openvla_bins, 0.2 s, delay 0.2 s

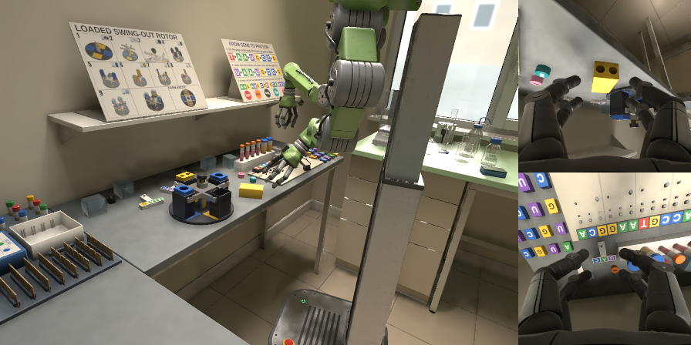R 136 -240 1622, -7 93 35, -69 21 -70, 43, tips 19 -30 146, 18 29 146, -18 30 147, -18 -29 146. L 42 20 1223, -69 69 20, 9 36 -93, 70, tips 18 43 146, 18 -43 146, -18 -43 146, -18 43 147. Base. Camera 527, 7 -93 -35

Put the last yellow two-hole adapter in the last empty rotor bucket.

128 128 128 128 128 128 87 128 128 128 128 128 128 128 128 128 128 128 128 114 142 132 128 128 128 142 128 128 128 128 128 128 128 128 128 128 128 128 128 128 128
